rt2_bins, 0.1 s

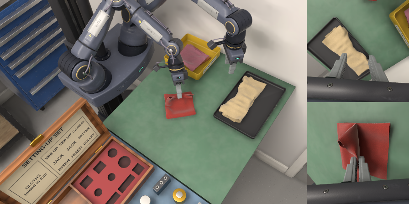R 448 22 53, 35 -36 -87, -61 61 -50, 4. L 602 159 220, 0 0 -100, -71 70 0, 43. Camera 889 -548 1091, -41 38 -83, 78 62 -10

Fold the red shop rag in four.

0 127 129 126 129 128 128 255 128 128 128 128 128 128 154
